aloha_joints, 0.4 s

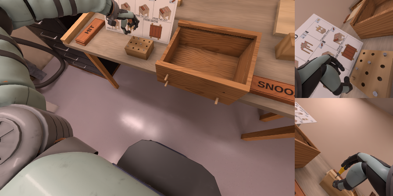R joints 19 47 8 131 42 -50 38, 568 -274 869, 68 19 -71, 68 18 71, 43, tips 13 12 105, 18 67 106, 4 67 105. L joints 104 87 -102 87 124 -37 -5, 636 380 801, 0 0 -100, -90 43 0, 10, tips 14 -23 91, 14 -55 92, 5 -36 62. Torso joints 107. Base. Head 27 50. Camera 221 35 1179, 30 29 -91, 43 -89 -15
[1.812, 1.524, -1.773, 1.516, 2.171, -0.651, -0.085, 0.13, 0.014, -0.023, 0.091, 0.014, -0.055, 0.092, 0.005, -0.036, 0.062, 0.325, 0.824, 0.131, 2.289, 0.729, -0.870, 0.657, 0.53, 0.013, 0.012, 0.105, 0.018, 0.067, 0.106, 0.004, 0.067, 0.105, 0.107, 0.000, 0.000, 0.000, 0.471, 0.872]

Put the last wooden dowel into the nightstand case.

[1.759, 1.484, -1.809, 1.496, 2.168, -0.550, -0.145, 0.13, 0.014, -0.023, 0.091, 0.014, -0.055, 0.092, 0.005, -0.036, 0.062, 0.320, 0.819, 0.126, 2.284, 0.723, -0.862, 0.651, 0.53, 0.013, 0.011, 0.105, 0.018, 0.067, 0.106, 0.004, 0.067, 0.105, 0.109, 0.000, 0.000, 0.000, 0.470, 0.871]
